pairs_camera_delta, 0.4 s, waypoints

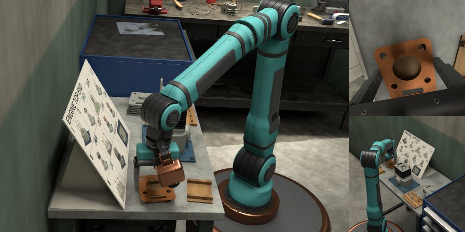R -54 189 1174, -8 89 45, 97 -2 22, 96. Camera 728, 9 -89 -45

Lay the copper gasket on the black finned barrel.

position x=+3 y=-26 z=-11 rotation rx=+0.1 ry=+0.2 rz=+0.3 grip=-3
